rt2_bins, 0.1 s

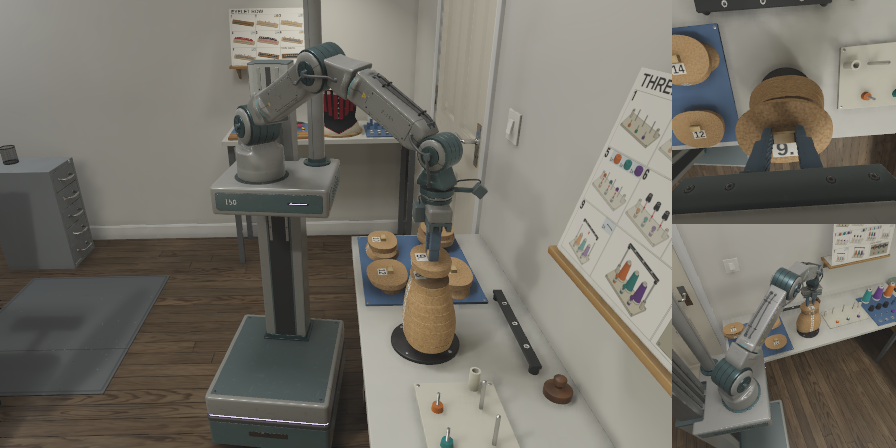R 493 491 232, -1 0 -100, 99 13 -1, 27. Base. Camera 1455 407 740, -90 -12 -42, -12 99 -2

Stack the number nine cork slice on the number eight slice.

0 128 128 128 128 128 128 212 128 128 128
